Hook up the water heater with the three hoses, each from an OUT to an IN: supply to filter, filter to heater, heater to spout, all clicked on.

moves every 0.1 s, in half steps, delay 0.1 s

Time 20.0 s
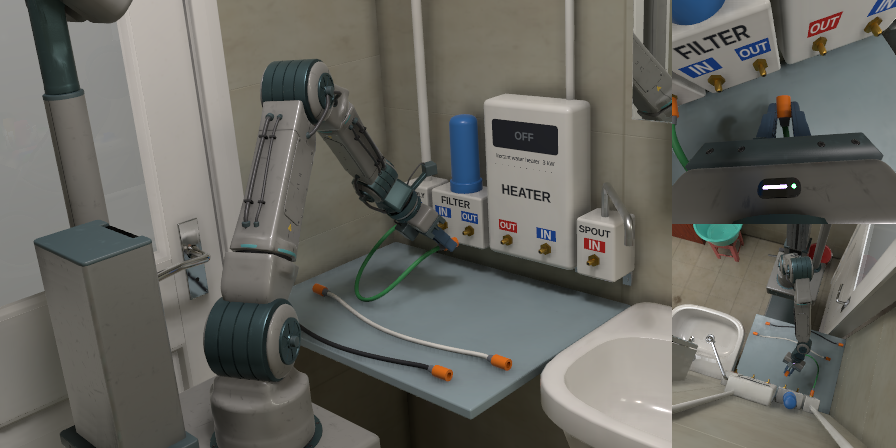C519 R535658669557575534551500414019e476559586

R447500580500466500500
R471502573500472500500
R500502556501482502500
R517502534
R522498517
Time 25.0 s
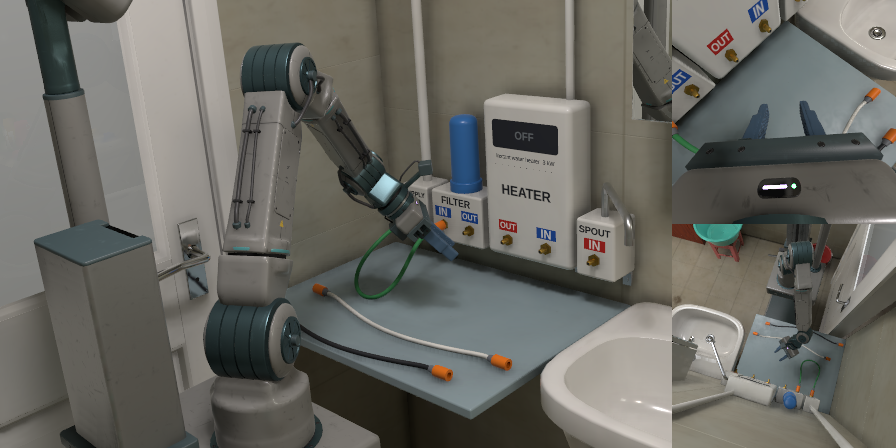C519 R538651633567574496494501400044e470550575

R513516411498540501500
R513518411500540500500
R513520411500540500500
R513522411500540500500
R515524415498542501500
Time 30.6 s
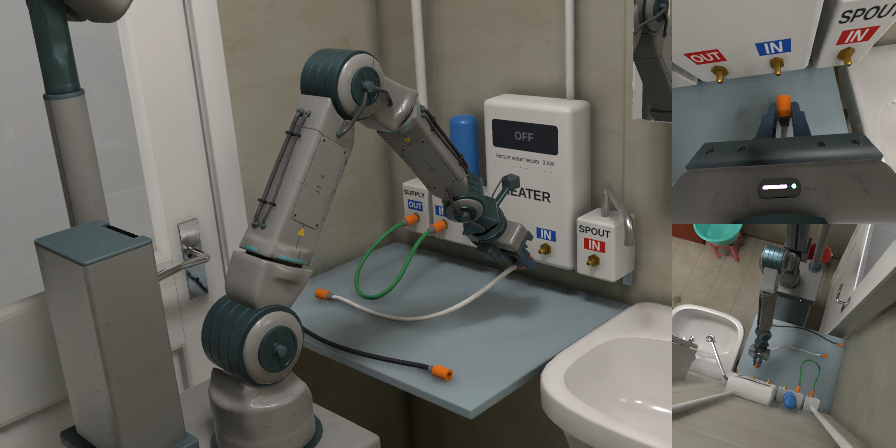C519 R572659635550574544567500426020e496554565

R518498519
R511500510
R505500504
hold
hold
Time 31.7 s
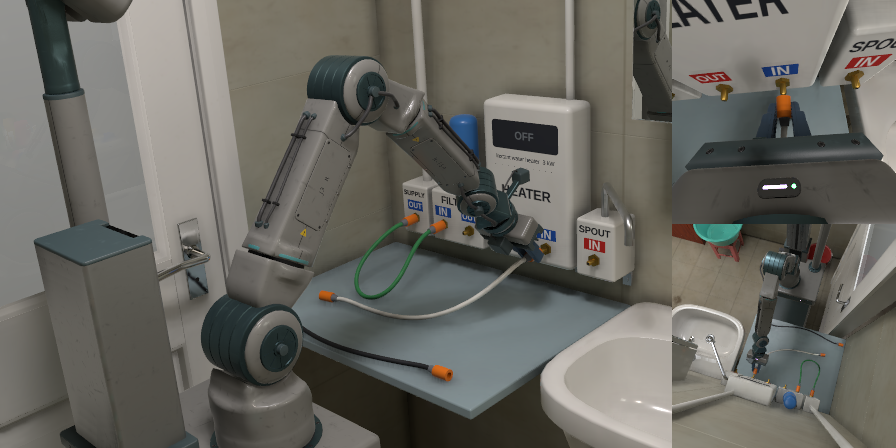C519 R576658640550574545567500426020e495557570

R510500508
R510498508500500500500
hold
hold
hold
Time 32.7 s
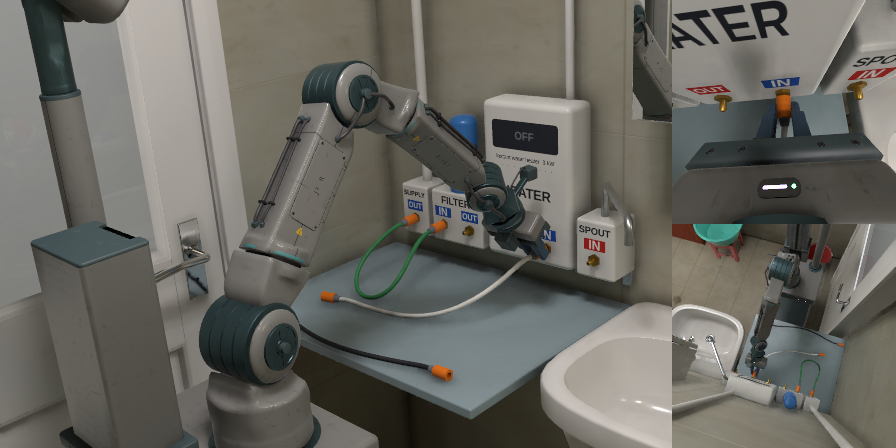C519 R579658643548576544567500426020e493561578

R496498498
R493498495
hold
hold
R494498497500500500524
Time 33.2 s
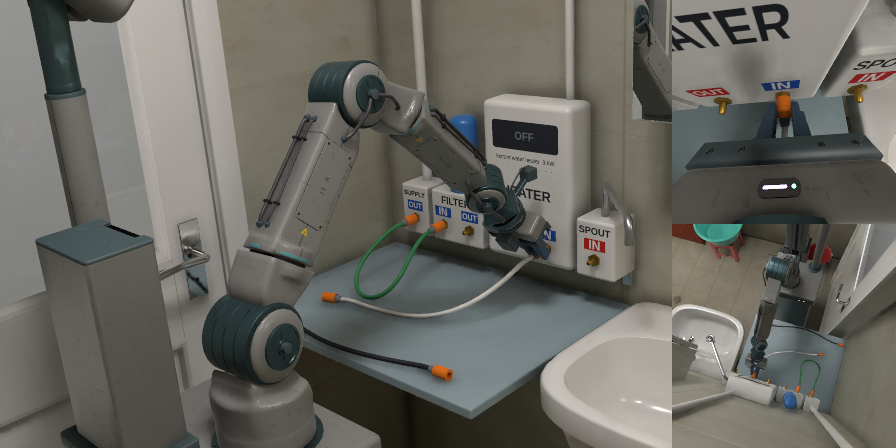C519 R579658643549574545567500426019e495559574

hold
hold
hold
R497498499
R469478495500494500500
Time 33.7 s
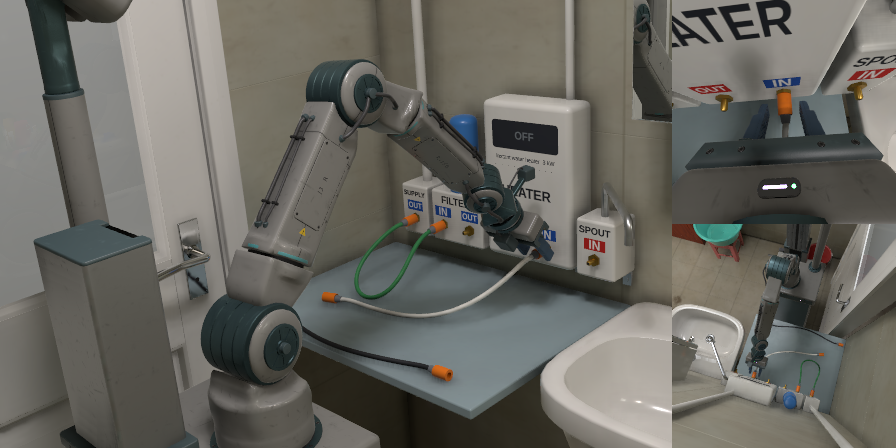C519 R578658642549575545567500426043e495558574

R439458491499484503500
R424458496496474505500
R426476504492466507500e477474465
R428492512489464509500
R432494510487464510500
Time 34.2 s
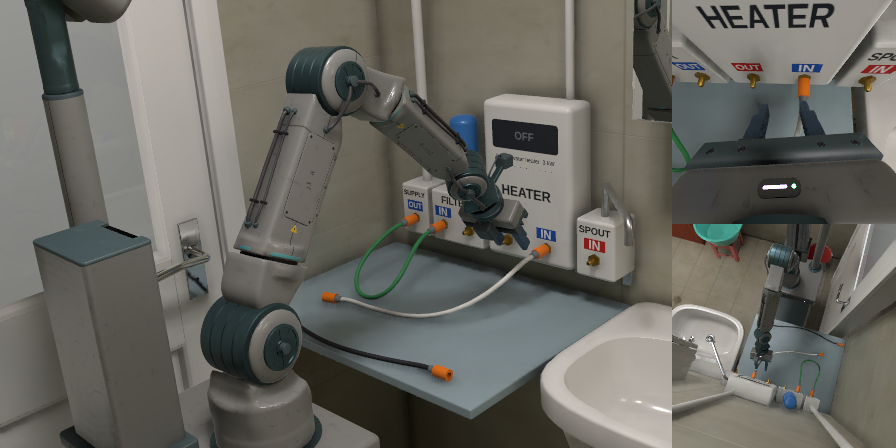C519 R563651642537578551581500441043e488551566

R427496515486462508500
R430500515488462507500
R428502516491462505500
R428502519495460503500
R426502520498460501500
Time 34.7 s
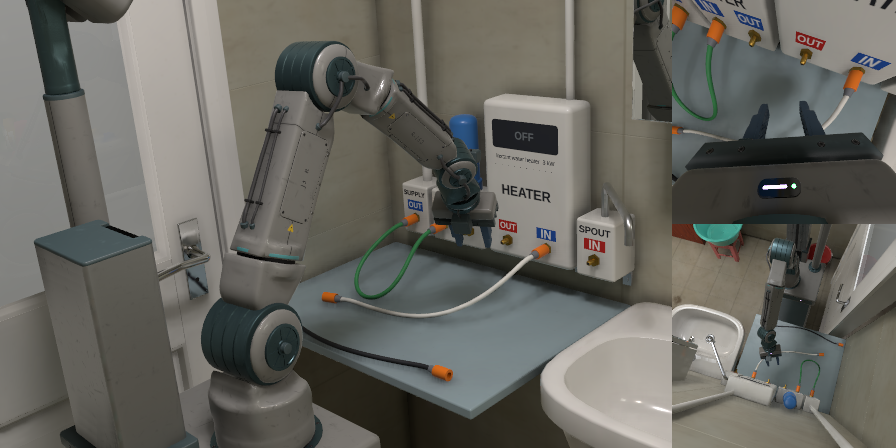C519 R545650646516584551595500470043e485549564

R427504522500460500500
R427504522502460499500
R428506524504460500500
R427508522505460501500
R429510521507460500500
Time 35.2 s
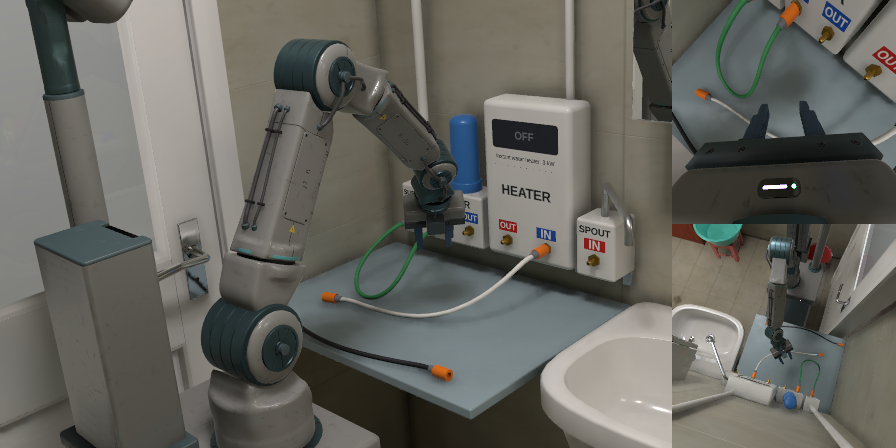C519 R526651651497583555600500505043e486549562

R430510523508460502500
R430512523508460502500
R430514523506460503500
R427516522506460503500
R430516523507462505500
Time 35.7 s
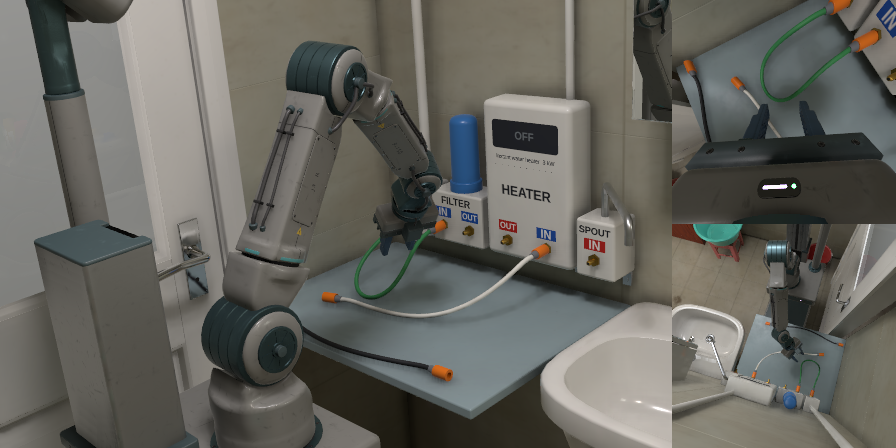C519 R508655656476580555592500540043e490552565

R431516522507462505500
R433520521507460505500
R432524519505460504500
R435528520504460502500
R437530519504460502500
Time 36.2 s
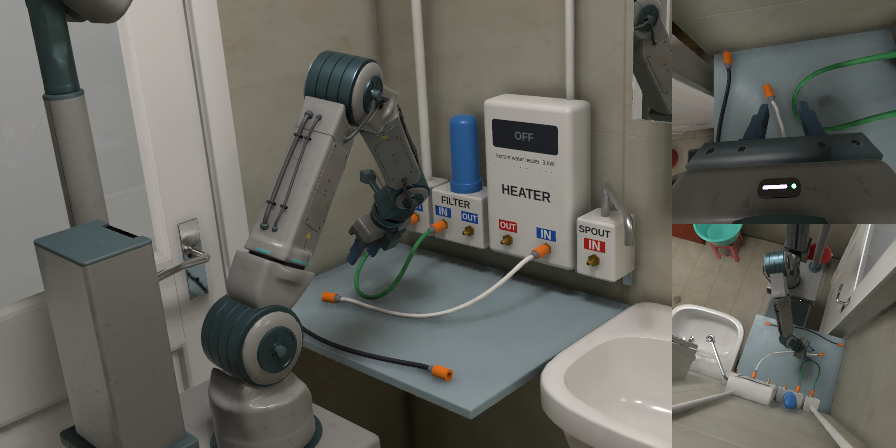C519 R490660662455576547572500569043e495558572

R443538517502462503500
R454546513501468502500
R469546511500480500500
R483538507
R493524504
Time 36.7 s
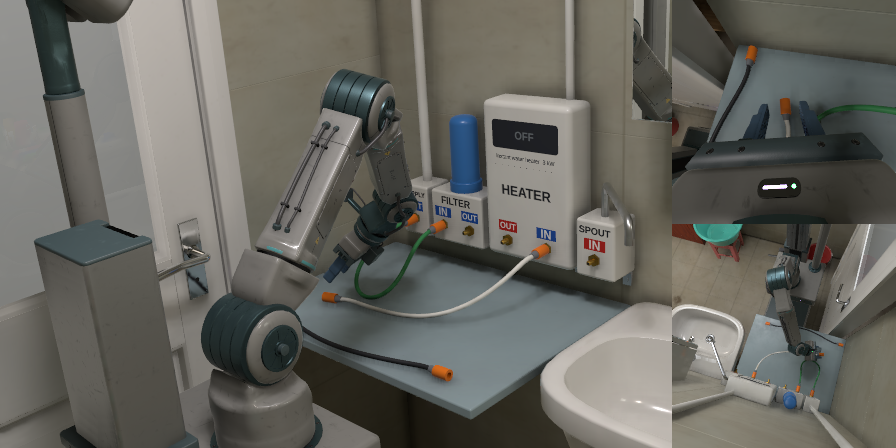C519 R478670665443574535552500586043e499567582

R497514502
R498506501
hold
hold
hold
R495526503
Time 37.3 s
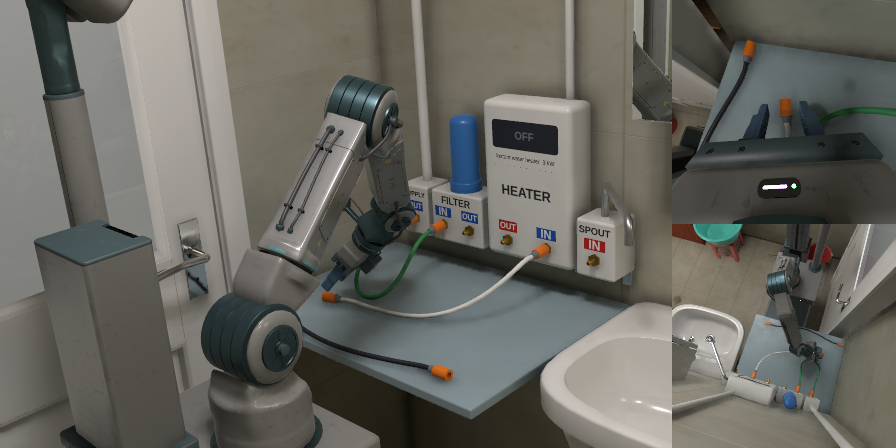C519 R478673666443574535552500585043e500568583

R490552506
R488554507
R492536507500500500490e517526513
R497516502
R500510500
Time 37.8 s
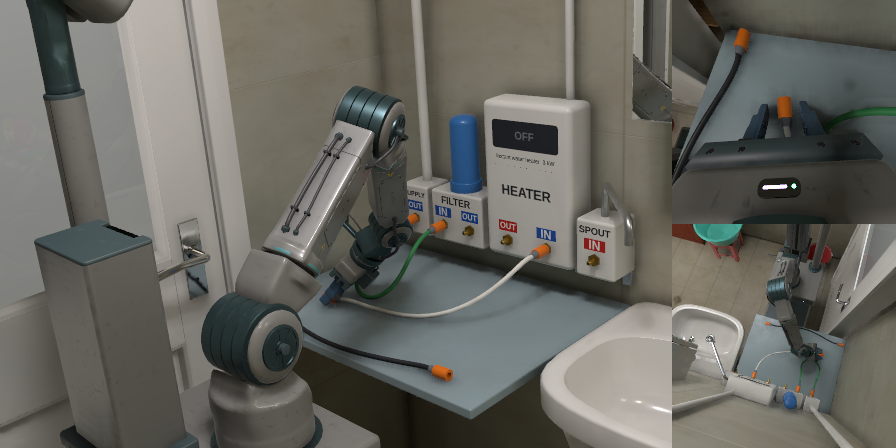C519 R475682667443574535552500585033e503574587

hold
hold
R500504500500500500467
hold
hold
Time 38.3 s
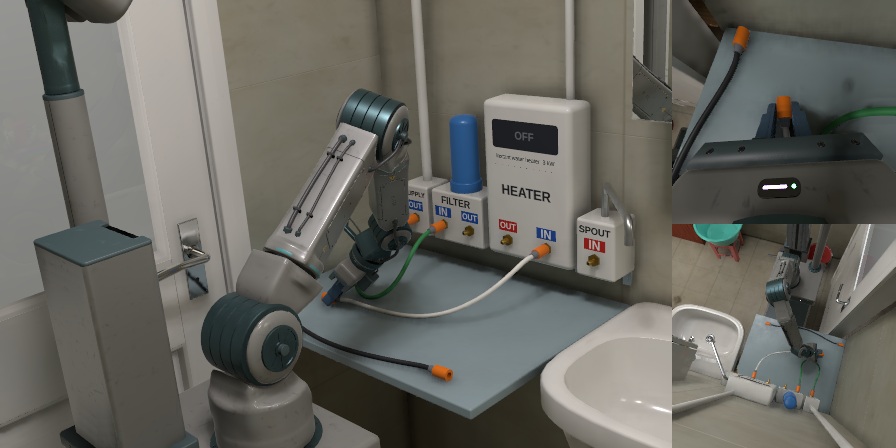C519 R475683667442574535552500585019e504574587

hold
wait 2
R506478503499514498500
R512454505498526497500
R517442502497536495500
R523450500495538496500
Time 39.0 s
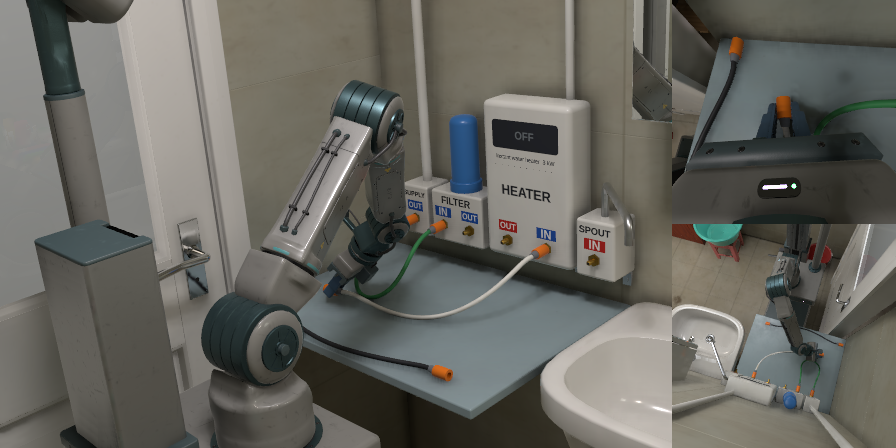C519 R477675667450576542564500576019e500567582

R533458501494540494500
R539462500494540494500
R541466499495540496500
R546470499496540498500
R549474497497542499500
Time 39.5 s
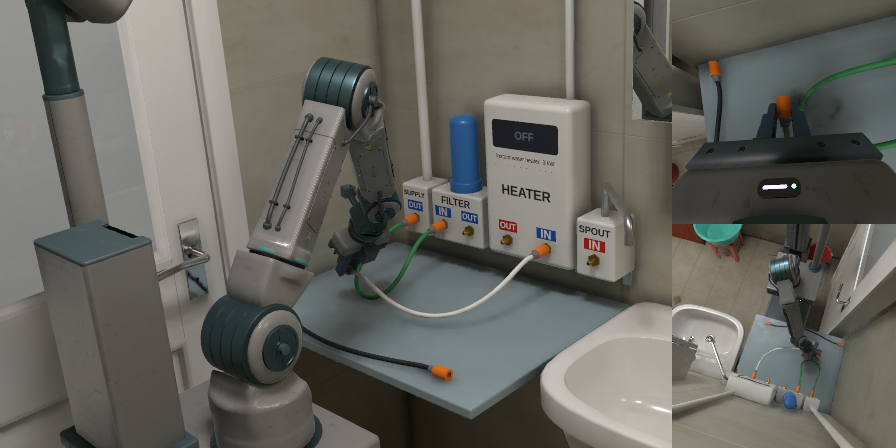C519 R487666667470579553587500549019e491557575

R550476498499542498500
R552480497500542500500
R553482499501540502500
R555484498503540501500
R555486498504542500500
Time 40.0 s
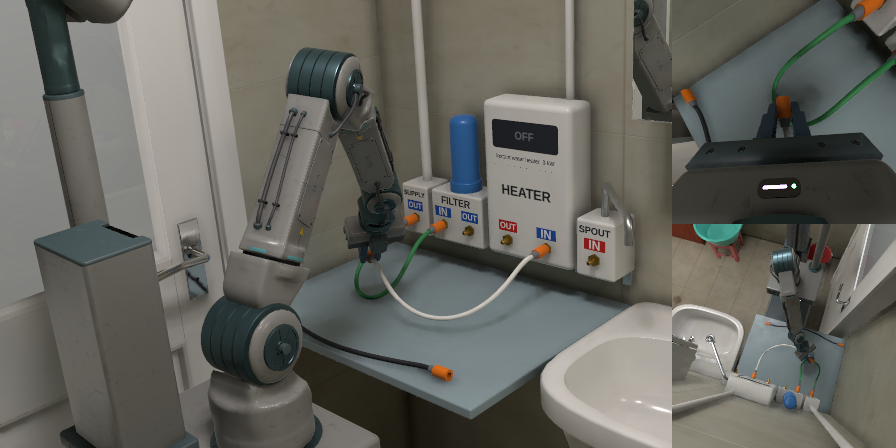C519 R501661667490579560599501515019e487553571

R556488497504542500500
R556490497503542501500
R557490499503540498500
R556492500503540498500
R557494499503540498500
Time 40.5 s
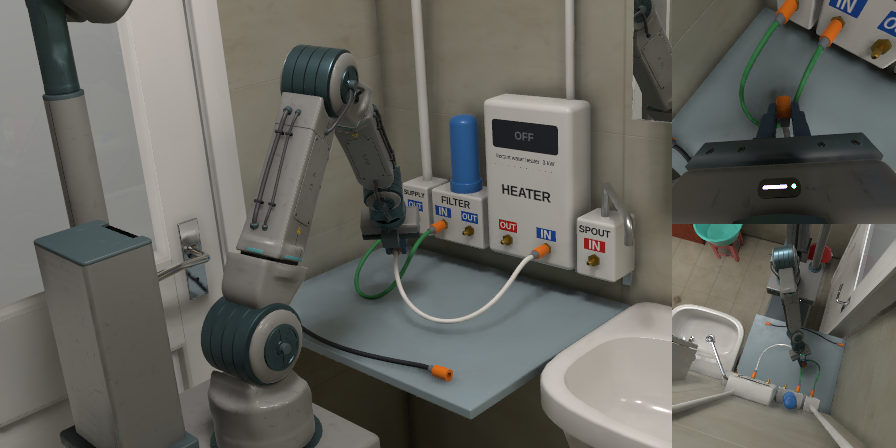C519 R515659667514577562598500478019e485552570

R556494500504542500500
R556496500503542498500
R558498501503542498500e463506536
R556498504503540498500e469510539
R555498507501540497500
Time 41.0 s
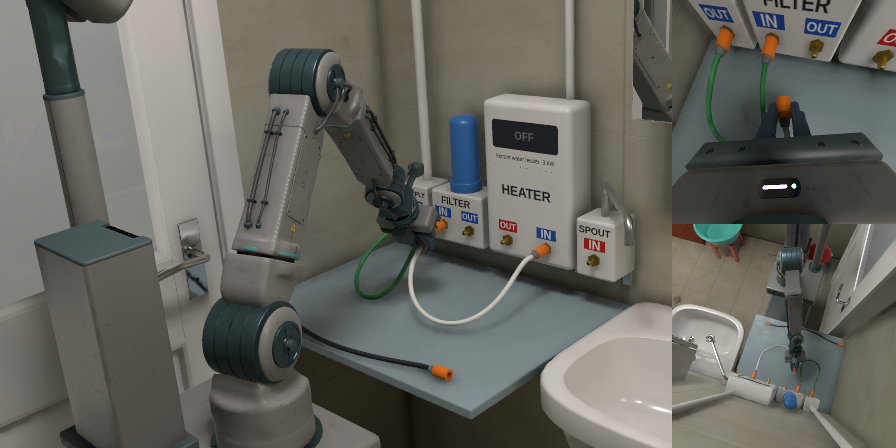C519 R529658668536575556583501445019e479554577

R556500509499540498500
R552504514500536500500
R543504519500524500500
R532500523
R522498517
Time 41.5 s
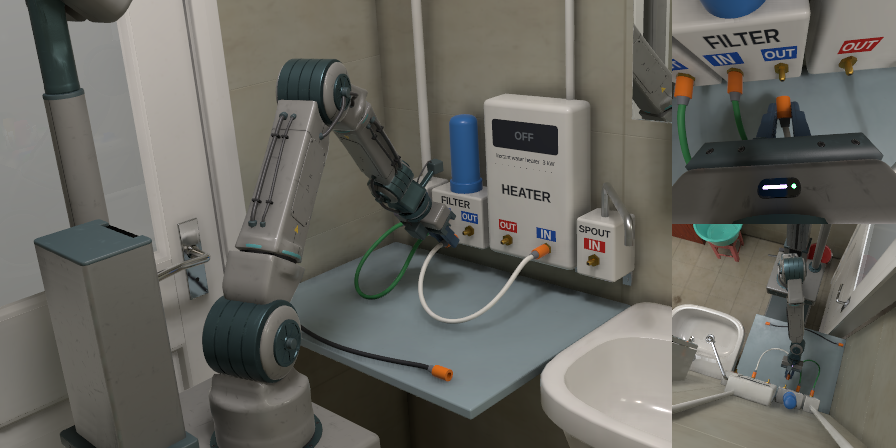C519 R541658672549575544567499426019e484559583

R511498510
R505498504502500499500
hold
hold
hold
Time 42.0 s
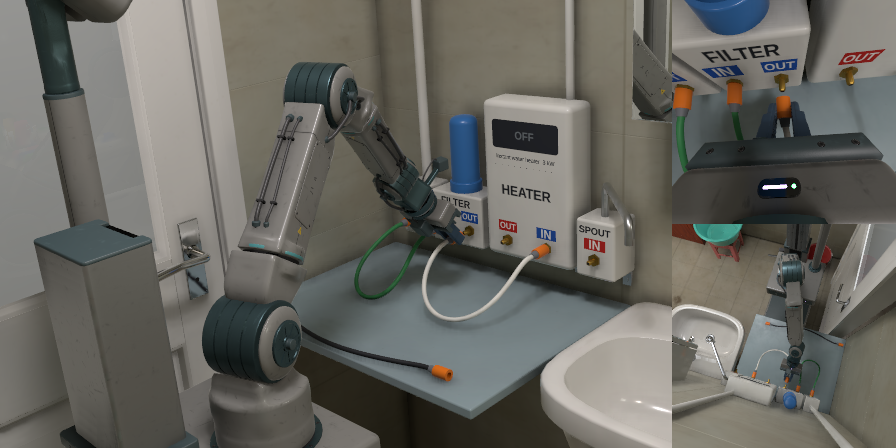C519 R543658673550574545567500426019e485560583

R505498504
R511498507
R517500513
R518500515
R512498512
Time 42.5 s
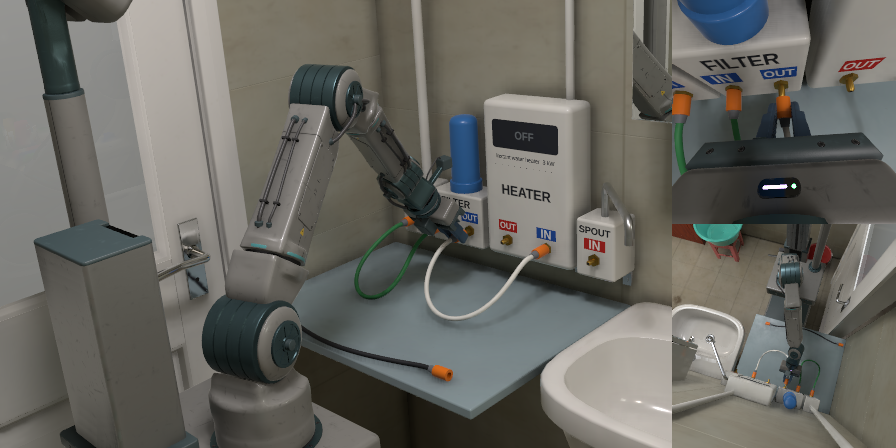C519 R545658675550574545567500426019e488562584

hold
hold
R518500515
R532500527
R537500532
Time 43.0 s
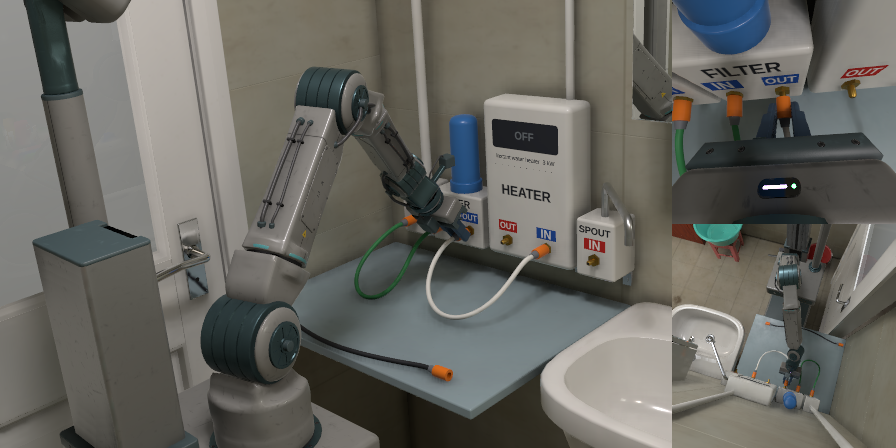C519 R547658677549575544567499426019e491564585

R531500528
R515500514
R498500497505500497500
R496500493
R494500494
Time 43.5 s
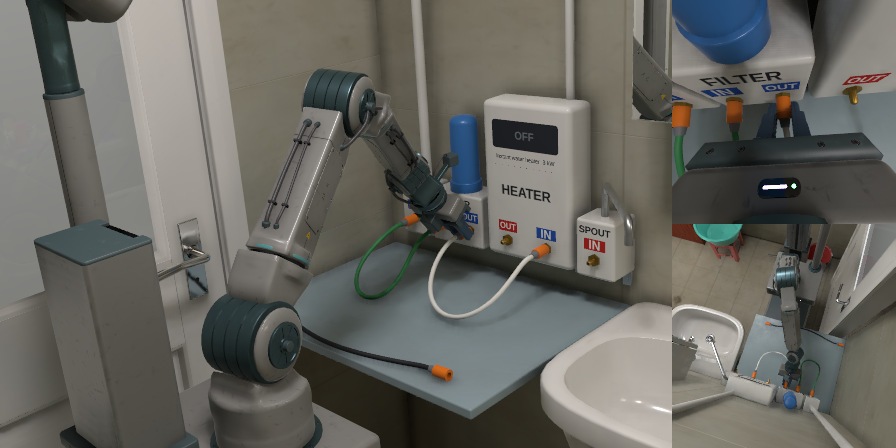C519 R548658678549575545568500426019e491563585

hold
hold
R497500495500500500525
hold
hold
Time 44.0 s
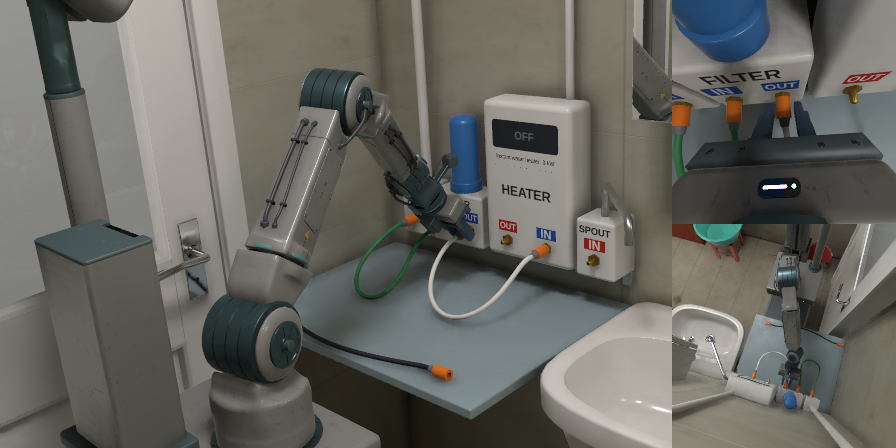C519 R548658677549575545568500426044e490563584

hold
R497496495500502500500
R484478472500506500500
R470460445500514500500
R465458428500524500500
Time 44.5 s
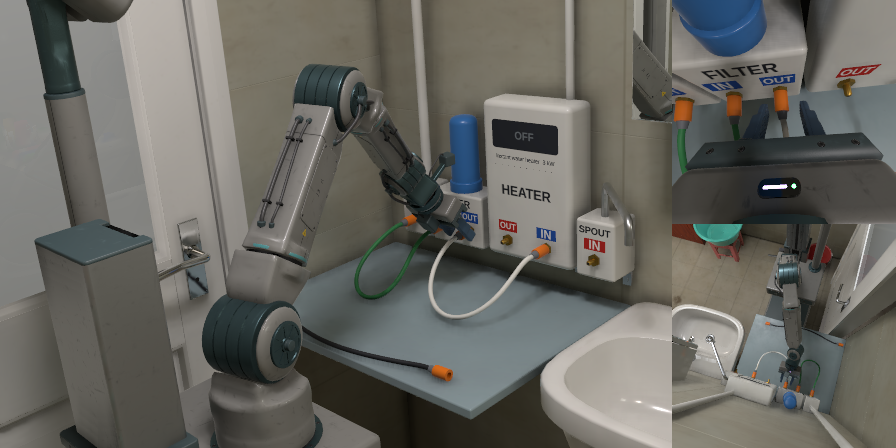C519 R545654672551574543564500423044e486559581

R467472424498534501500
R472488421498538501500
R475492417499540503500
R477496416499540503500
R477498416498540501500
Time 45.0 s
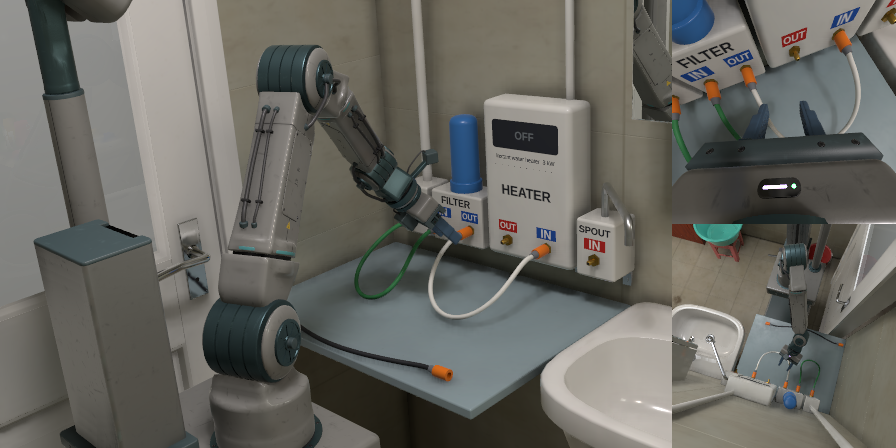C519 R537649651561575525537501407044e475550573

R475502417498540501500
R475504417499540503500
R477508416499540503500
R479508417498540501500
R478510418498540501500
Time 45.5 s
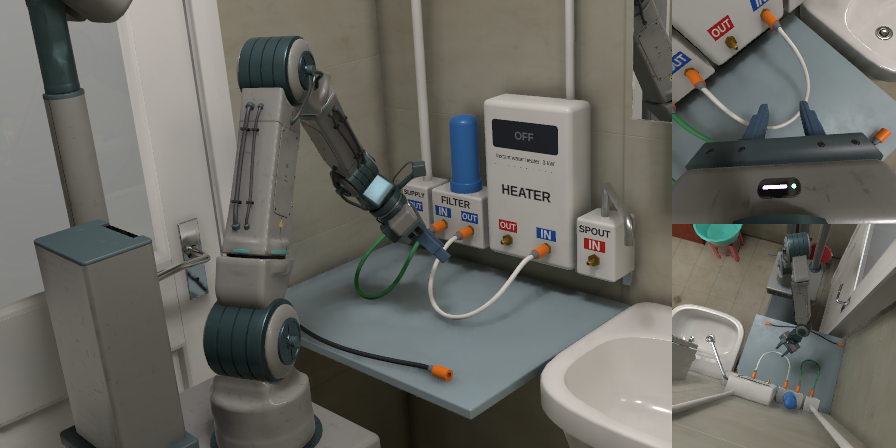C519 R532651630565576502503501400044e470547568

R478512418499538503500
R477516416499538503500
R478516415499540503500
R478518418499540503500
R480520419499540503500
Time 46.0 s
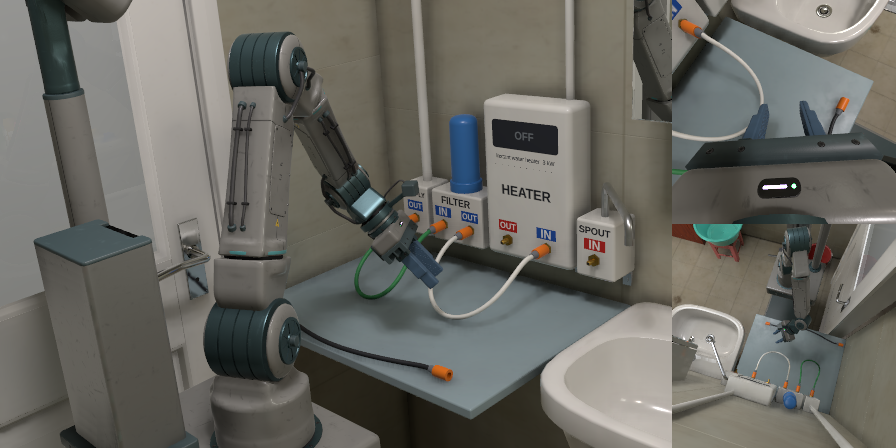C519 R526654609561577480469500405044e468545564

R480524419498538501500
R481528421498538501500
R482532422501538502500
R484538426501540502500
R490544436501536502500
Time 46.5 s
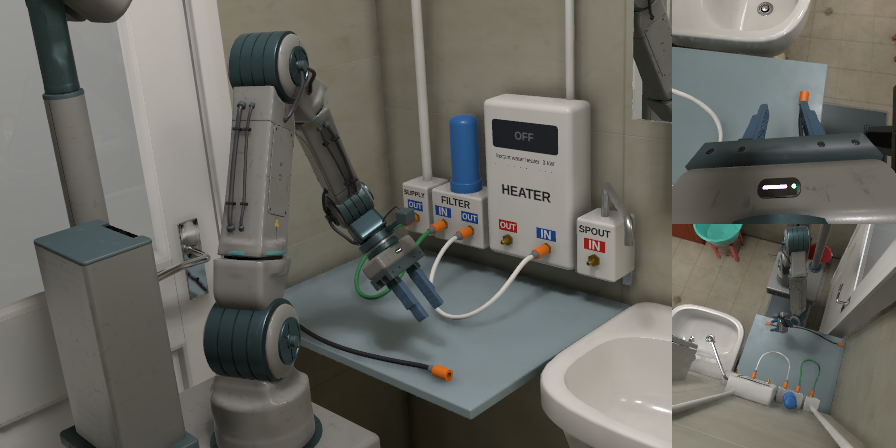C519 R522662589550578461439500421044e469545564

R494550450501530502500
R500548468501518502500
R503540482498508501500
R505526493
R503514498500500500500
